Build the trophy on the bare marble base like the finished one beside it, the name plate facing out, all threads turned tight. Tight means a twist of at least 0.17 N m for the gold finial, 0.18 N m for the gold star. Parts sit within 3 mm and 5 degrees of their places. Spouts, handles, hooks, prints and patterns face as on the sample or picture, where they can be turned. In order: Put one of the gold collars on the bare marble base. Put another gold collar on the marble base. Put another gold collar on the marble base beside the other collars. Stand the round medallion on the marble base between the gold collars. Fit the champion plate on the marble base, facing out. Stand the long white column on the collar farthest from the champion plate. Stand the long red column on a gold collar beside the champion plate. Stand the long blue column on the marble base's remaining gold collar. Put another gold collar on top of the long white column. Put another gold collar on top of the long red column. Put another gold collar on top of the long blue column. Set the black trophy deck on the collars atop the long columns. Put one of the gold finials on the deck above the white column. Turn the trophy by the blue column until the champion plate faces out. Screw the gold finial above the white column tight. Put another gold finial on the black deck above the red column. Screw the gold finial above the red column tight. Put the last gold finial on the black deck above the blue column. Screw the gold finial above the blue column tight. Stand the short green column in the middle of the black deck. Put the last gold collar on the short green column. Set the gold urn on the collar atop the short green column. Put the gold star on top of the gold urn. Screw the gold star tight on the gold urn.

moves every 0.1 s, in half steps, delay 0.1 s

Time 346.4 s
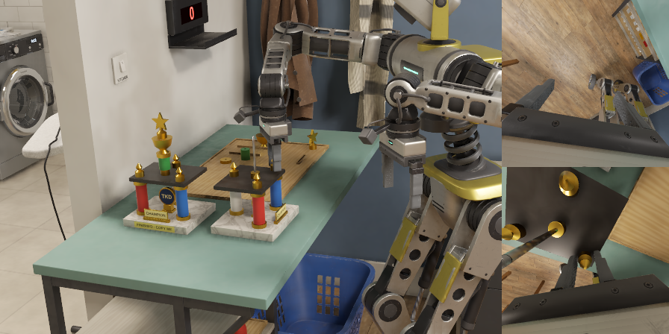C519 R508661703500600500467500594032e522589771 L570641596500600500473500596110e636596571

R500500500500392498500
R500500500500392498500
R500500500498392500500
R500500500498392500500e500500502
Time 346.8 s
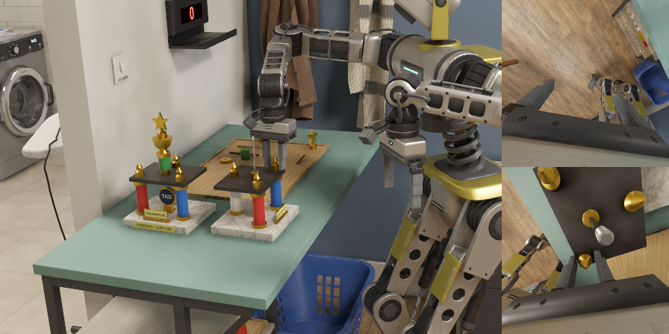C519 R508661703501600500409500541032e522590771 L570641596500600500473500596110e636596571

R500500500500392500500
R500500500500392500500
R500500500500394500500
R500500500500394500500
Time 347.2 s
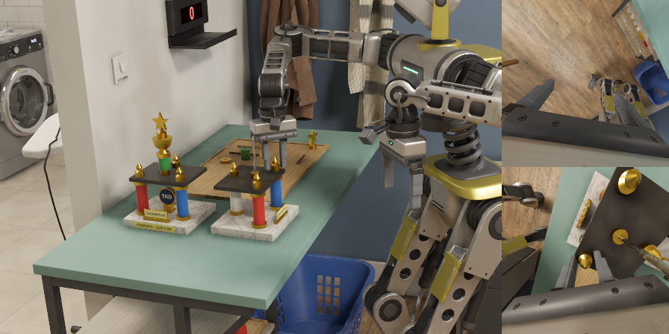C519 R508661703500600500407500463032e522591772 L570641596500600500473500596110e637596571

R500500500500392500500e500500502
R500500500500392500500
R500500500500392500500
R500500500500392500500
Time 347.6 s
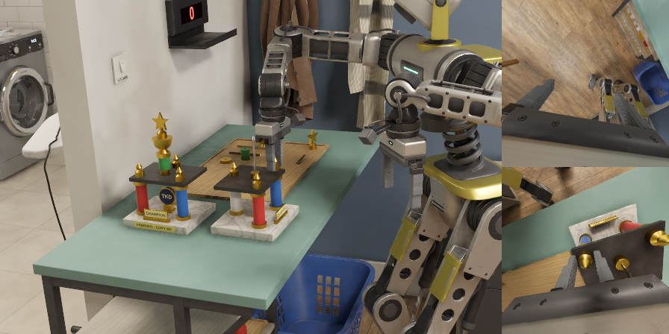C519 R508661703500600500462500407032e522592772 L570641596500600500473500596110e637596571

R500500500500392500500e500500502
R500500500500392500500
R500500500500392500500
R500500500500392500500
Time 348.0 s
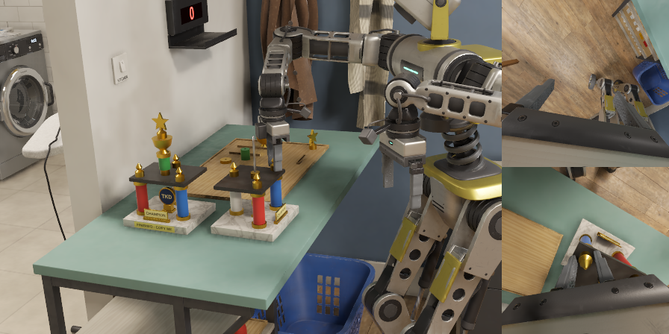C519 R508661703500600500541500409032e522592772 L570641596500600500473500596110e637596571

R500500500500404500500e500500498
R500500500500434500500
R500500500500458500500
R500502500500466500500
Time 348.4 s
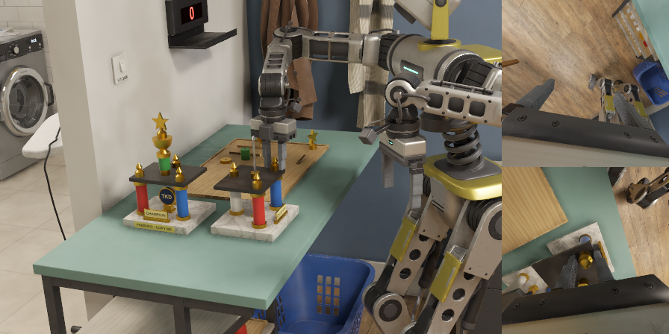C519 R508661703500600500586500448032e522593772 L570641596500600500473500596110e637596571

R500502500500468500500
R500500500500470500500
R504498499500472500500e499540504
R504498501500482502500e502562510 Le500500500
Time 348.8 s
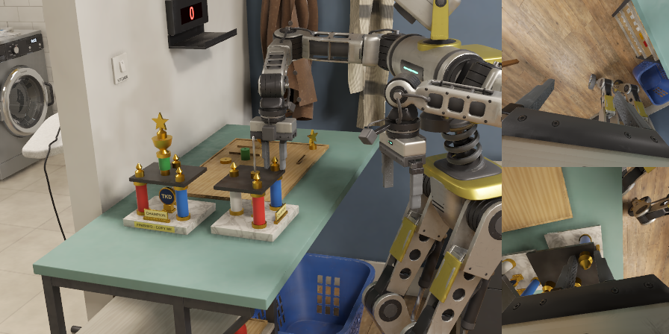C519 R508661703500600500595500470032e522593773 L570641596500600500473500596110e637596571

hold
R498500502
R500500500500500500468
hold
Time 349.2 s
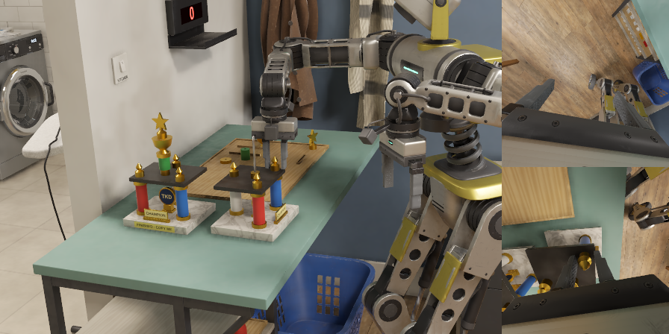C519 R509661703499600500597501475032e522601774 L570641596500600500473500596110e637596571

hold
hold
hold
R500500498500524498500
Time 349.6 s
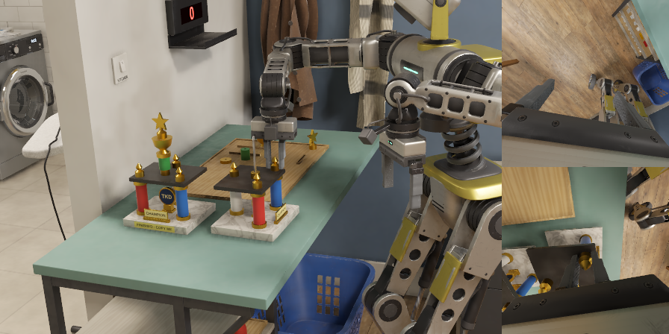C519 R508661703499600500597501475023e522601774 L570641596500600500473500596110e636596571

R500502498499568496500
R500502498500600498500
R498502498500610498500
R498502498500612500500
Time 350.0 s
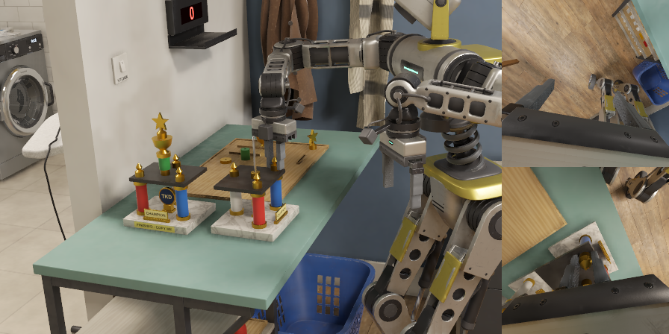C519 R508661703500600500571500429023e522602774 L570641596500600500473500596110e637596571

R498502498500612500500
R496502499500612500500
R496502499500612500500
R496502501500614500500
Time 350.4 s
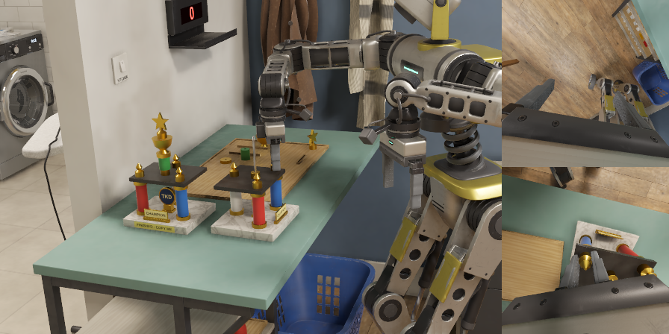C519 R509661703501600500496500400023e522603773 L570641596500600500473500596110e637596571

R496502501500614502500
R496502501502612502500e500500500
R497502503502612500500
R497502503500612500500
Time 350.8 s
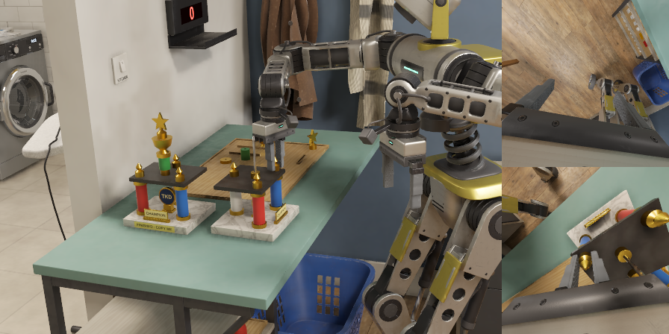C519 R508661702500600500423500436023e522604773 L570641596500600500473500596110e637596571

R497502503502612500500
R499502504502612500500
R499502504502612500500e500500502
R499502504502612500500
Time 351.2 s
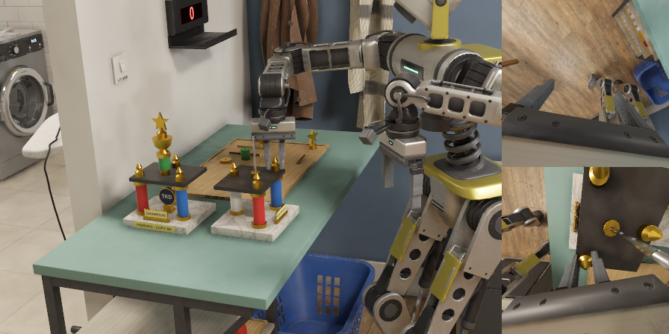C519 R508661702500600500401500514023e522605773 L570641596500600500473500596110e637596571

R501502504502612500500
R501502504502612500500
R501502504502612500500
R503502503502612500500
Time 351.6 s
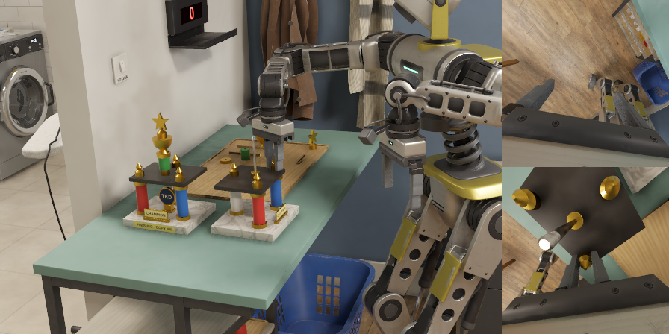C519 R508661702500600500444500583023e522606773 L570641596500600500473500596110e637596571

R502502502502612500500e500502500
R502502502502612498500
R502502502500610498500
R502502502500604500500
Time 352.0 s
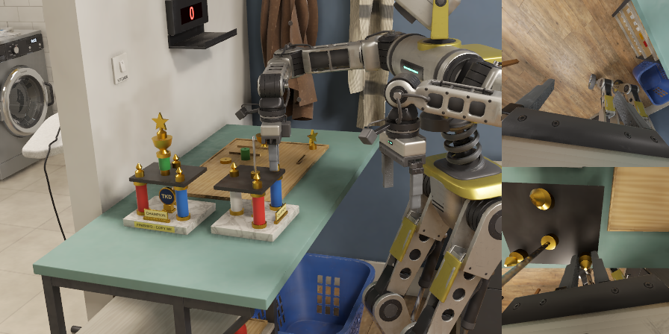C519 R508661703500600500524500597023e522606773 L570641596500600500473500596110e637596571

R502502500502592500500
R502502500500572498500
R502502500500548498510
R502502498500524500509
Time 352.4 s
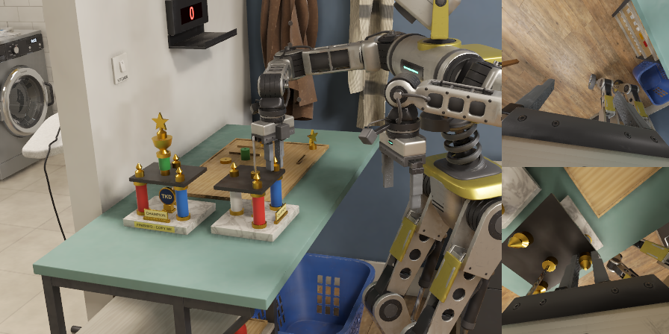C519 R508661703500600500575500566023e523608774 L570641596500600500473500596110e637596571

R502500498500508500500
R500500500500502500500
hold
hold
hold
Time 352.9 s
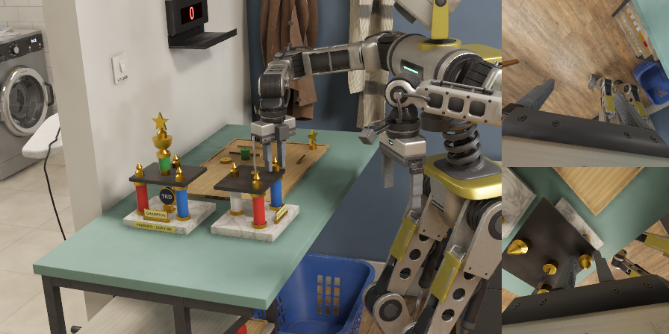C519 R508661703500600500580500560032e523608773 L570641596500600500473500596110e637596571

hold
R500498500500454500500e498490500
R500498500500408500500
R500498500500390500500
R500500500500388500500
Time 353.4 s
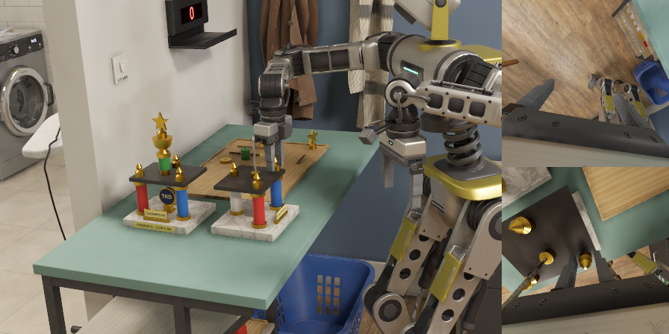C519 R508661703500600500547500588032e522607773 L570641596500600500473500596110e637596571

R500500500500388500500
R500500500500388500500
R500500500500388500500
R500500500500390500500
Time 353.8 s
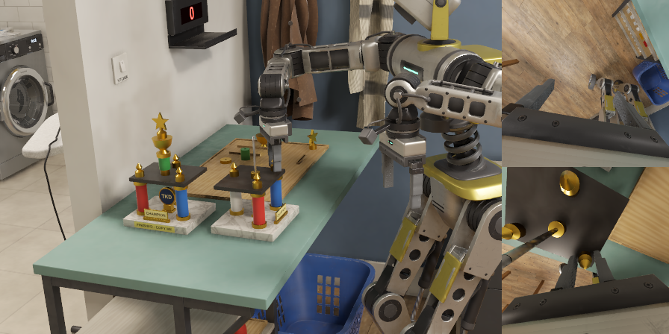C519 R508661703500600500466500594032e522606773 L570641596500600500473500596110e636596571

R500500500500390498500
R500500500500388498500e500492502
R500500500498388500500
R500500500498388500500
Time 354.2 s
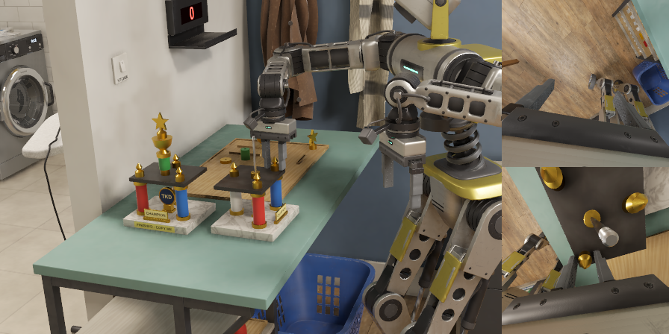C519 R508661703500600500408500538032e522605773 L570640596500600500473500596110e637596571

R500502500500388500500
R500500500500390500500
R500500500500390500500
R500498500500388500500
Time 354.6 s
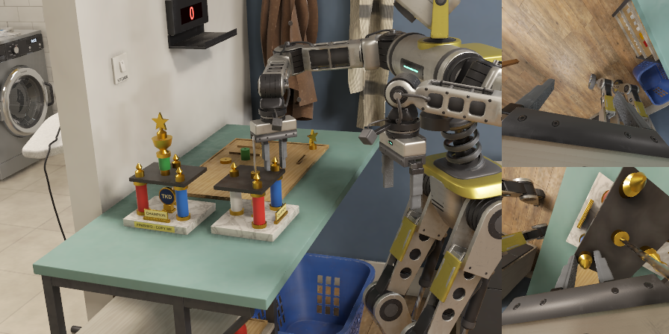C519 R508661703500600500409500458032e522604773 L570641596500600500473500596110e637595571

R500500500500388500500
R500500500500388500500
R500500500500388500500
R500500500500390500500
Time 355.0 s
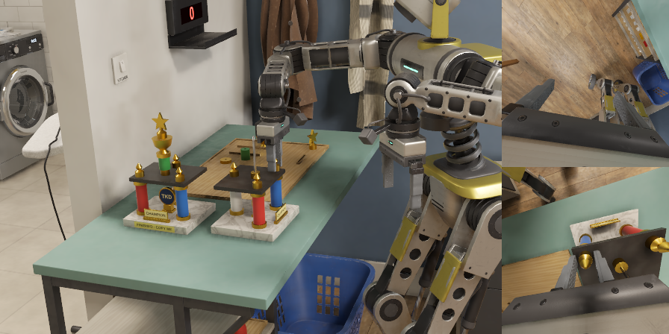C519 R508661703500600500471500404032e522604773 L570641596500600500473500596110e637595571

R500500500500390498500
R500500500500388498500e498488500
R500500500500388500500 Le500506500
R500498500500388500500
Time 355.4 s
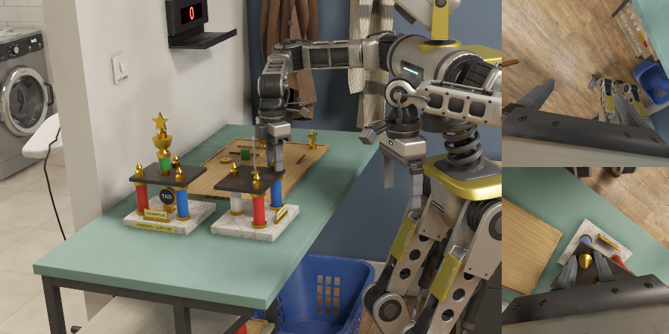C519 R508661703501600500551500414032e522602773 L570641596500600500473500596110e637596571

R500498500498388500500
R500502500500402500500
R498500500500444500500
R500500500500482500500
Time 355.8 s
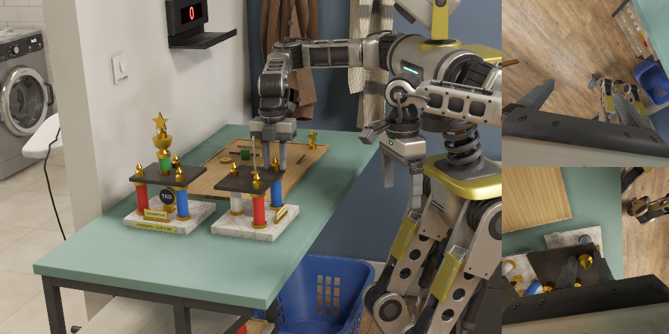C519 R508661703500600500596500471032e522601773 L570641596500600500473500596110e637596571

hold
R500500500500500500468
hold
hold
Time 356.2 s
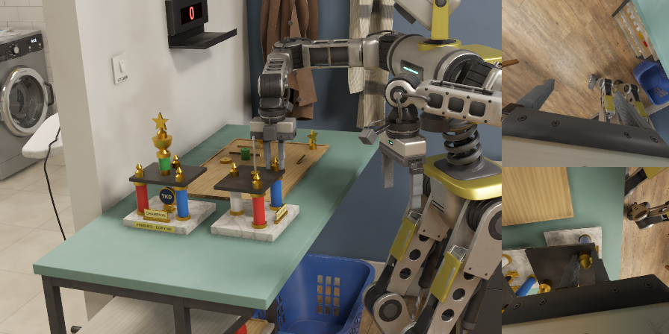C519 R508661703501600500597499474023e522601773 L570641596500600500473500596110e637596571

hold
R500500500500508500500
R500500500500546500500
R500500500500588500500
R500500500500608500500
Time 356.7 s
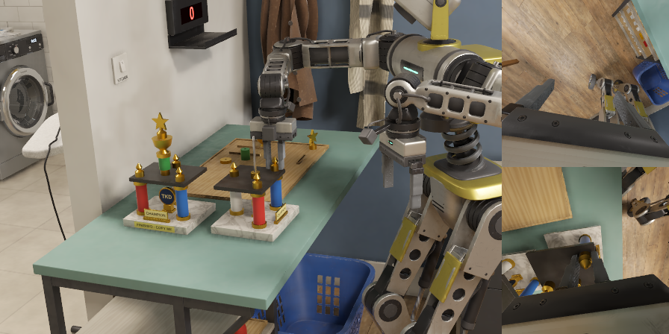C519 R508661703501600500592499461023e522601773 L570641596500600500473500596110e637596571

R500500500500610500500
R498500500502610500500
R498500500502612500500
R498500500500612500500
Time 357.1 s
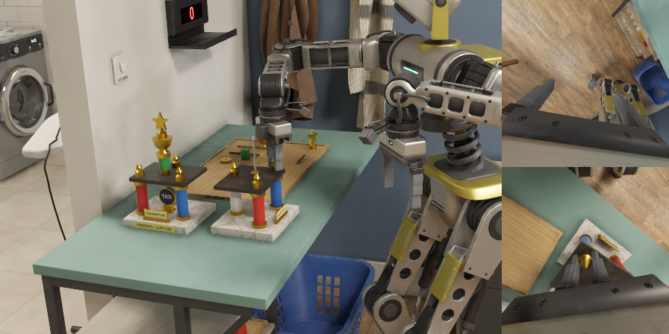C519 R508661703501600500535500406023e522603773 L570641596500600500473500596110e637596571

R498500500500612502500
R498500500502612500500
R498500500502612500500e500500500
R498500500502612500500
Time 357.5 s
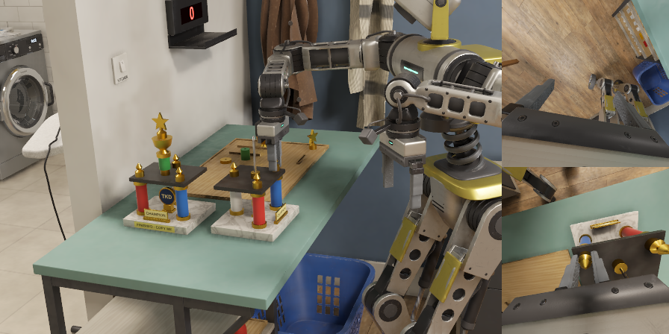C519 R508661703501600500454500411023e522604773 L570641596500600500473500596110e637596571

R498500500502612502500
R498500502502612500500
R498500502500610500500
R500500502500612500500e500500500
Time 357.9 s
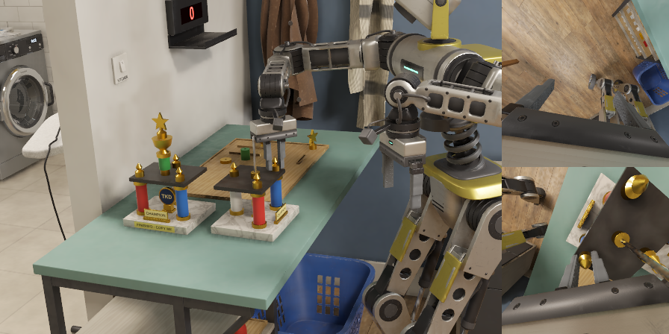C519 R508661703501600500403501474023e522605773 L570641596500600500473500596110e637596571

R500500500502612500500
R500500500502612500500
R500500502500612500500
R500500502500612500500
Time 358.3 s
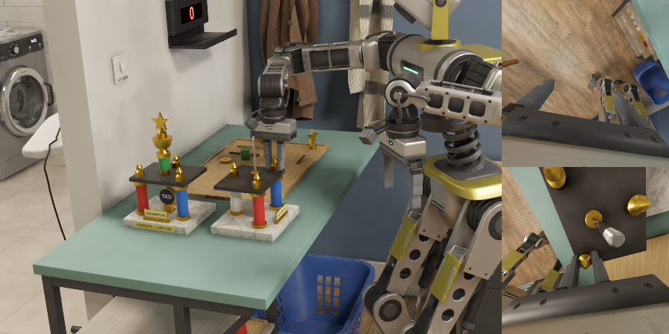C519 R508661703501600500416500554023e522605773 L570641596500600500473500596110e637596571

R500500502502610500500e500500500
R500500500502610500500
R500500500502612500500
R500500500502612500500
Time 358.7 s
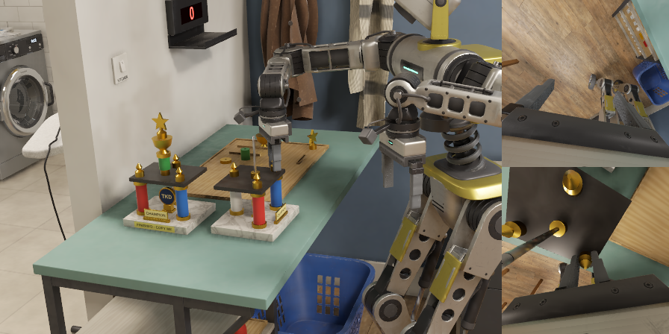C519 R508661703500600500483500599023e522606773 L570641596500600500473500596110e637596571

R500500500502610500500
R500500500502600500500
R500500500502586500500
R500500500500562500500e500498500
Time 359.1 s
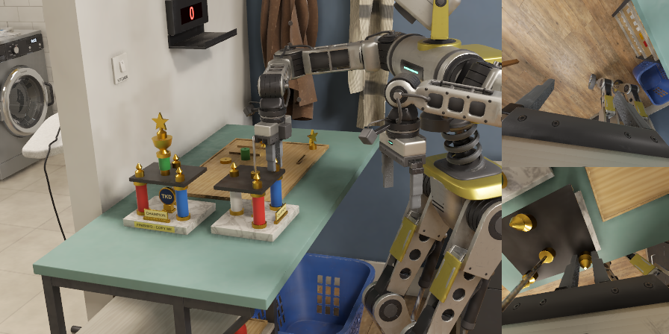C519 R508661703500600500559500581023e523607773 L570641596500600500473500596110e637596571

R500500500500538500510
R500500500500518500509
hold
hold
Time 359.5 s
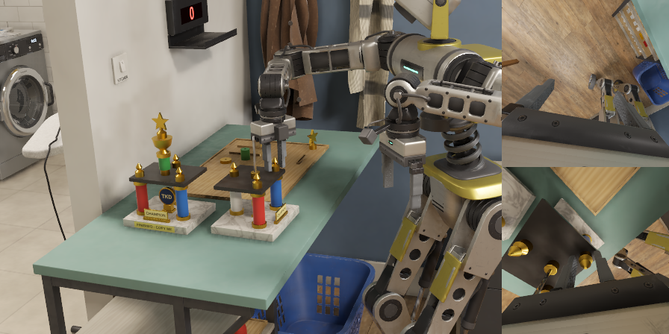C519 R508661703500600500582500557032e523607773 L570641596500600500473500596110e637596571

hold
hold
R500502500500454500500
R500502500500406500500
R500500500500390500500
